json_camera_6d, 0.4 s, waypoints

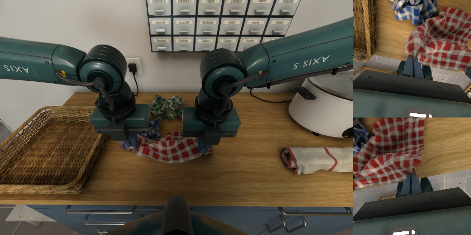R 68 76 385, -1 69 72, 100 1 0, 2. L -114 70 388, 0 70 72, 100 0 0, 2. Base. Head 0 42. Camera 1359, 0 -74 -67
{"right": {"position": [0.068, 0.076, 0.385], "rotation": [0.003, -0.722, 0.692, 1.000, 0.006, 0.003], "gripper": 0.002}, "left": {"position": [-0.114, 0.070, 0.388], "rotation": [-0.004, -0.715, 0.699, 1.000, -0.001, 0.005], "gripper": 0.002}, "base": [0.000, 0.000, 0.000], "head": [0.001, 0.733]}

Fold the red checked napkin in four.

{"right": {"position": [0.092, 0.023, 0.349], "rotation": [0.003, -0.767, 0.642, 1.000, 0.007, 0.004], "gripper": 0.000}, "left": {"position": [-0.090, 0.024, 0.349], "rotation": [-0.003, -0.763, 0.646, 1.000, -0.001, 0.004], "gripper": 0.000}, "base": [0.000, 0.000, 0.000], "head": [0.001, 0.733]}
